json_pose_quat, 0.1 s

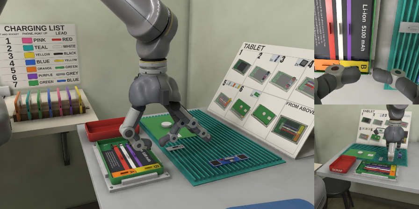R 443 -349 866, 2 0 -100, 99 -17 2, 17, tips 0 -21 158, 30 121 160, 0 19 160, -30 123 158. Camera 146 -830 1152, 51 81 -31, 85 -53 0
{"arm": {"position": [0.443, -0.349, 0.866], "rotation": [0.007, 0.764, 0.645, 0.005], "gripper": 0.017, "thumb": [0.000, -0.021, 0.158], "index": [0.030, 0.121, 0.160], "middle": [0.000, 0.019, 0.160], "ring": [-0.030, 0.123, 0.158]}}

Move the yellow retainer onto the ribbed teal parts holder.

{"arm": {"position": [0.421, -0.361, 0.866], "rotation": [0.000, 0.767, 0.642, -0.002], "gripper": 0.018, "thumb": [0.000, -0.022, 0.158], "index": [0.030, 0.124, 0.158], "middle": [0.000, 0.020, 0.160], "ring": [-0.030, 0.125, 0.157]}}
